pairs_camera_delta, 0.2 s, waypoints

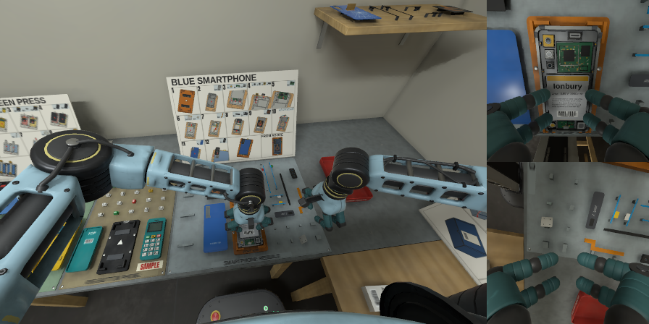R 224 155 551, 0 64 77, -30 -73 61, 22, tips 19 -19 109, 19 19 109, -19 18 109, -19 -18 109. L 15 197 578, 0 64 77, 99 -10 8, 42, tips 19 29 113, 19 -29 113, -19 -28 113, -19 29 113. Base. Head -8 50. Camera 598, 0 -64 -77

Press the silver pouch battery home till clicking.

R: grip=+1 thumb thumb_x=+0 thumb_y=+0 thumb_z=+0 index index_x=+0 index_y=+0 index_z=+0 middle middle_x=+0 middle_y=+0 middle_z=+0 ring ring_x=+0 ring_y=+0 ring_z=+0 | L: position x=+0 y=+2 z=+2 grip=-14 thumb thumb_x=+0 thumb_y=-5 thumb_z=-3 index index_x=+0 index_y=+8 index_z=-4 middle middle_x=+0 middle_y=+8 middle_z=-4 ring ring_x=+0 ring_y=-7 ring_z=-4 | base forward=+0 left=+0 turn_left=+0.0
